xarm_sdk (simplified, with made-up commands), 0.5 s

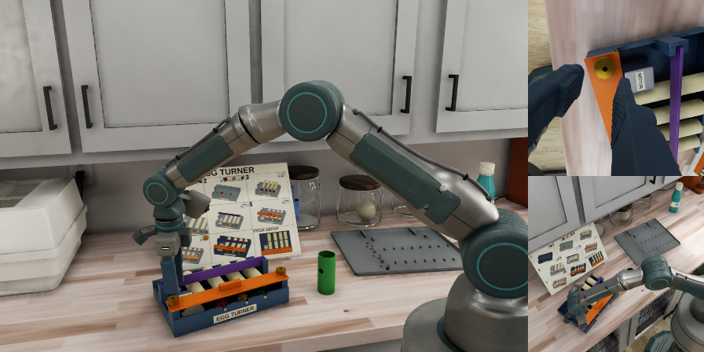R 579 405 142, 11 -7 -99, 84 -52 13, 36. Base. Camera -325 692 648, 83 -50 -26, -52 -85 -2
arm.set_servo_cartesian([579.2, 404.8, 141.6, 172.7, -0.1, 58.4])
arm.set_gripper_position(336)
base.move(0.0, 0.0, 0.0)

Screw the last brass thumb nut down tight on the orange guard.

arm.set_servo_cartesian([507.0, 353.1, 189.5, 172.6, -0.2, 58.4])
arm.set_gripper_position(563)
